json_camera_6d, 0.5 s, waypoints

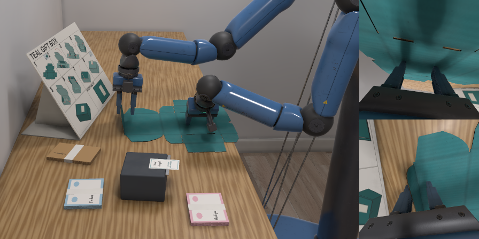R -180 -32 1637, -11 92 39, 99 5 16, 35. L 62 2 1635, -11 43 90, -99 1 -12, 60. Base. Camera 1492, 4 -91 -41
{"right": {"position": [-0.180, -0.032, 1.637], "rotation": [-0.123, -0.398, 0.909, 0.986, 0.051, 0.156], "gripper": 0.035}, "left": {"position": [0.062, 0.002, 1.635], "rotation": [0.066, 0.905, -0.421, -0.992, 0.015, -0.125], "gripper": 0.060}, "base": [0.000, 0.000, 0.000]}

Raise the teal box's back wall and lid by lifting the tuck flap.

{"right": {"position": [-0.186, -0.031, 1.637], "rotation": [-0.123, -0.415, 0.901, 0.985, 0.059, 0.161], "gripper": 0.000}, "left": {"position": [0.061, 0.009, 1.638], "rotation": [0.071, 0.901, -0.429, -0.992, 0.017, -0.127], "gripper": 0.060}, "base": [0.000, 0.000, 0.000]}
